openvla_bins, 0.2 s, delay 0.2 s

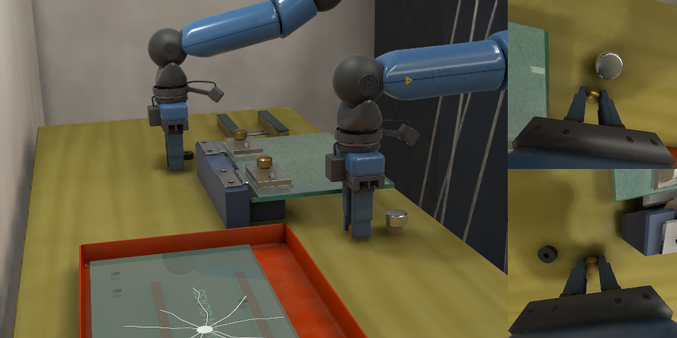R -155 -14 1547, 3 96 29, 23 28 -93, 25. L 156 86 1192, 3 96 29, 23 28 -93, 25. Base. Camera 454, -3 -96 -30

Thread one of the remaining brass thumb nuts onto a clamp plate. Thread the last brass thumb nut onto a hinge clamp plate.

128 124 127 128 121 126 34 128 125 127 128 125 127 34 128 128 128
